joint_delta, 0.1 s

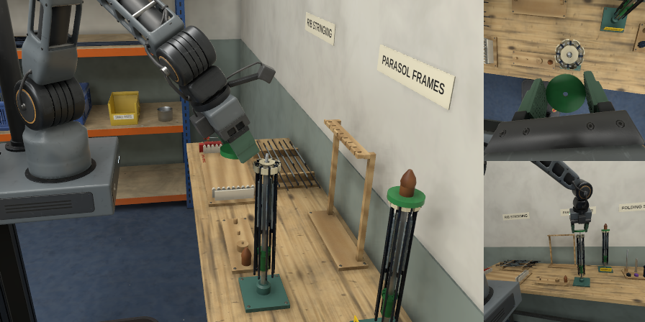R joints 49 17 103 33 52 97, 432 -307 339, 47 12 -88, 25 -97 0, 56. Torso joints 523. Camera 296 -1070 654, 17 90 -41, 98 -18 0

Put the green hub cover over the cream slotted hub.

R496522466495504521490
